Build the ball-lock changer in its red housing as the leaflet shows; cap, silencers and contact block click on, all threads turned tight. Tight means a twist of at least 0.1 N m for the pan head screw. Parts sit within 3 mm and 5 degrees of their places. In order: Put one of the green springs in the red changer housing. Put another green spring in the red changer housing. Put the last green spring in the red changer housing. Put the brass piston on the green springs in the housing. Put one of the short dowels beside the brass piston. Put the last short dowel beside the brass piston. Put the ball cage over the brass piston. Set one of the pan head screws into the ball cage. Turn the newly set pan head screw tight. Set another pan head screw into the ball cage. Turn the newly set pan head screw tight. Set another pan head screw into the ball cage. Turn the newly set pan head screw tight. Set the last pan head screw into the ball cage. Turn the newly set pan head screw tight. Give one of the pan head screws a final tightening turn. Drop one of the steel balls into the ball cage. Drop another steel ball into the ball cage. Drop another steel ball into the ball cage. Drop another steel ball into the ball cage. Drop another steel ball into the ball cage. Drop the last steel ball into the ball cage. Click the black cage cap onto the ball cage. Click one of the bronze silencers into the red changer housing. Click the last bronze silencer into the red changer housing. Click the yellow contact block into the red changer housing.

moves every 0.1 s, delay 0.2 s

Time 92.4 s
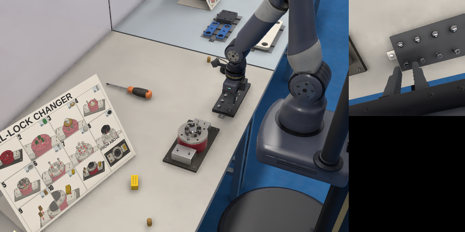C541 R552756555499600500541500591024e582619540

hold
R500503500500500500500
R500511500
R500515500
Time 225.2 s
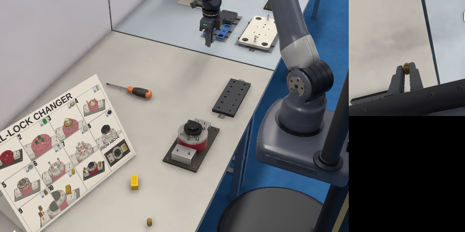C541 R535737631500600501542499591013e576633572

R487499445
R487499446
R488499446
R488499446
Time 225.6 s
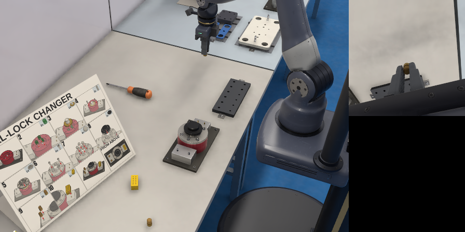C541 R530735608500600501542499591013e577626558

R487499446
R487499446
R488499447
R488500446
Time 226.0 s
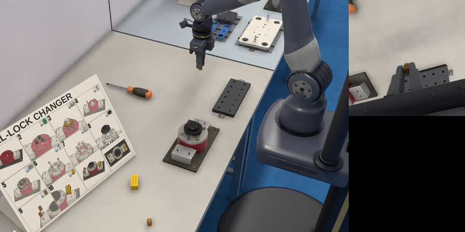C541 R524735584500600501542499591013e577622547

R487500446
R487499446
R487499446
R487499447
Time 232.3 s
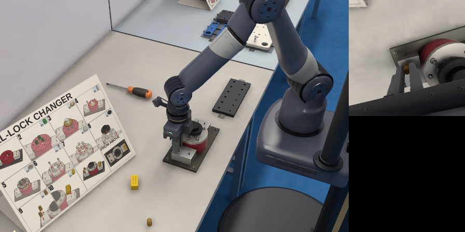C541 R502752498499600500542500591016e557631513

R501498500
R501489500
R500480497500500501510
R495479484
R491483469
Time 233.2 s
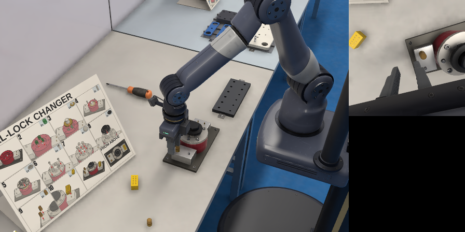C541 R498744485499600500542501591031e559630508

R486507452
R486507452
R485507451
R485507452
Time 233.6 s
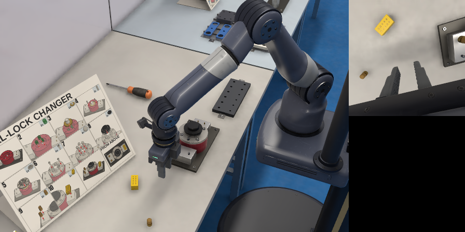C541 R492747464499600500542500591031e553639497

R486509453
R488512457
R491515468
R495514482
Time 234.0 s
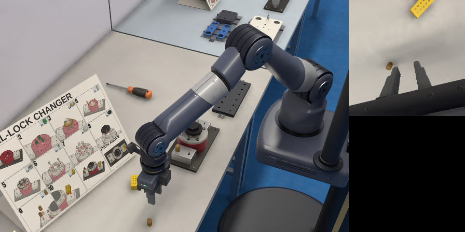C541 R485750443499600500542500591031e547651485

R498507493
R500501498
hold
hold
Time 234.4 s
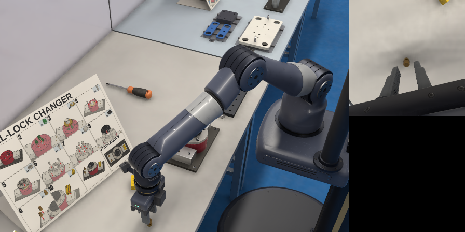C541 R482756433499600500542500591031e544660479

R500506502
R500513503
R500516503
R501514501
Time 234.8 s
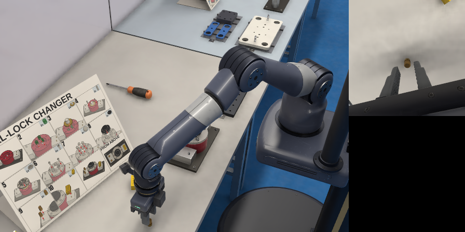C541 R482758433499600500542501591031e543661479

R501508500
hold
R501499501
R501499501500500500476
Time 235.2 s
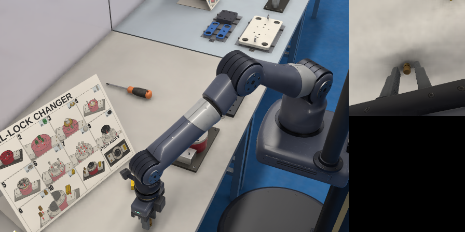C541 R482763433499600500542501591031e542664478

hold
hold
hold
hold
hold
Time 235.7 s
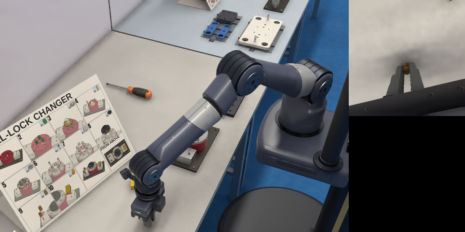C541 R482763433499600500542501591013e542664478

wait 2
R501483501
R501467503
R506462511
R512469522
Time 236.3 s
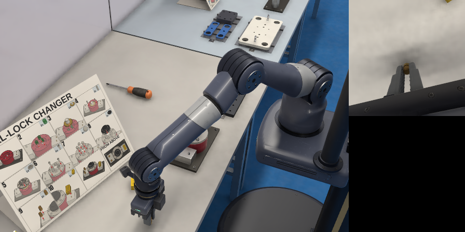C541 R482758434499600500542501591012e543662479

R516477533
R520486541
R522492544
R522494544
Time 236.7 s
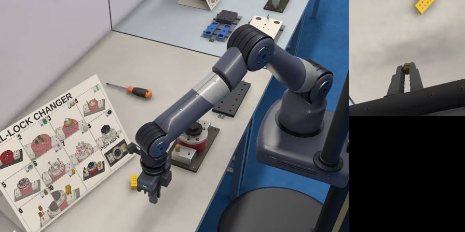C541 R487746444499600499542501591012e548649485

R523495544
R523495544
R523495545
R522495544
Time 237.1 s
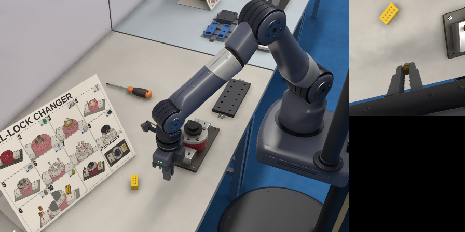C541 R497744463499600499542501591012e556637496

R522496544
R522499543
R520505539
R517511533
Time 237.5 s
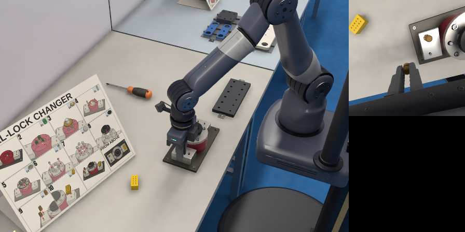C541 R506743482499600499542501591012e563628507

R510514519
R504513507
R501507501
R500502500
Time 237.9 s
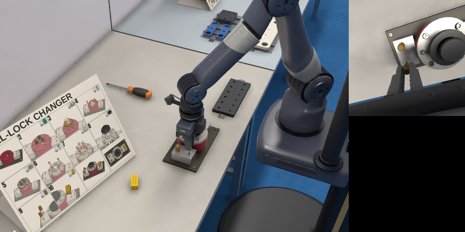C541 R512748494499600500542501591012e566626512

hold
hold
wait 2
R500501501
R500503501
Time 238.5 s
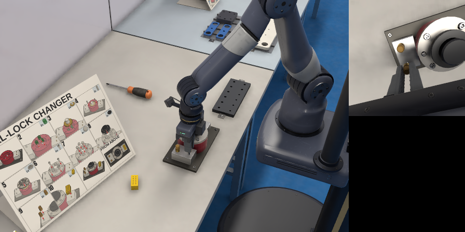C541 R512749493499600500542500591012e564627512

R501504501
R501504501
R501504501
R501504500
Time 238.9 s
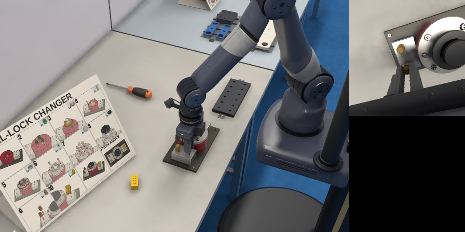C541 R511751493499600500542501591012e563627511

R501504500
hold
hold
R501501501
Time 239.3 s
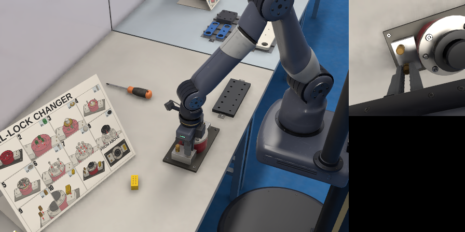C541 R511752493499600500542500591012e562628511

R501502501
R501504501
R501505501
R501506501
R501507501
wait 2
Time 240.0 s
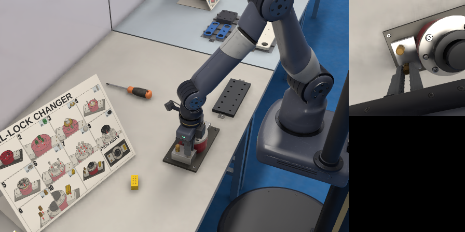C541 R511753493499600500542501591012e562628511

R501502501
R501498501
R501497501
hold
hold
R501499501
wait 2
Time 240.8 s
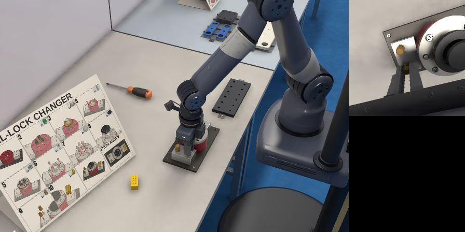C541 R511753493499600500542501591012e562628511

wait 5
R501499501500500500510
R501499501500500500508
hold
hold
R501497500
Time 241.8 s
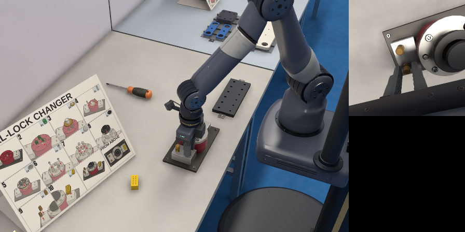C541 R512753494499600500542501591020e562628511

R501485500
R498474499500500500520
R487475494500501500500
R477483488500503500500
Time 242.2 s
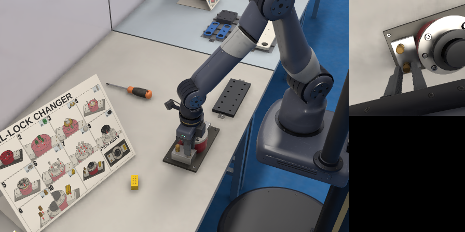C541 R511750493499600500542501591020e564627511

R479493489500510499500
R486499493500515500500
R487502494500517500500
R485502492500518500500
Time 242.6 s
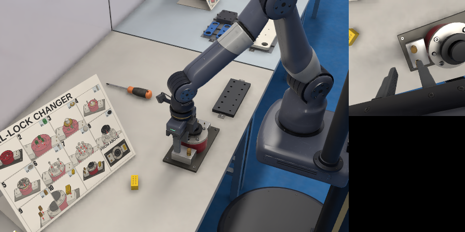C541 R504742489499600500548500588040e563627511

R482504491500518500500
R480505489500518501500
R478505488500518501500
R476505488500517501500
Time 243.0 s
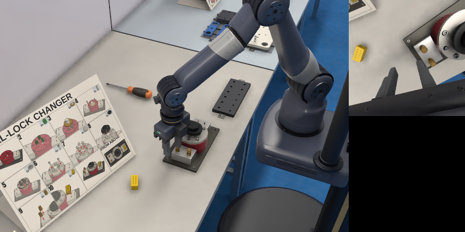C541 R497744486500600500570500572040e558631508

R475506487499517500500
R477506487499517500500
R479506489500518501500
R482505491500518501500
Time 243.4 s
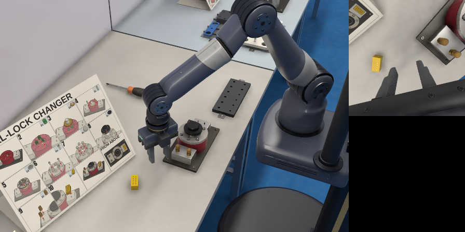C541 R486746480500600500586500551040e550638505

R485504492500518500500
R486505493500517500500
R484507491500514501500
R482509490500510501500
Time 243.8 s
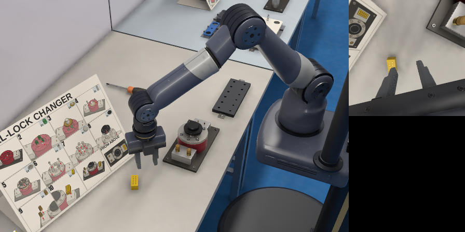C541 R478749476500600500597500525040e544644502

R483513491500506501500
R488514494
R494508497
hold
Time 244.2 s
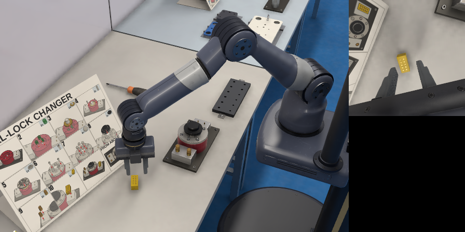C541 R470753471499600501600501509040e539652499

hold
R501500500
R501507501499501500500
R502515501
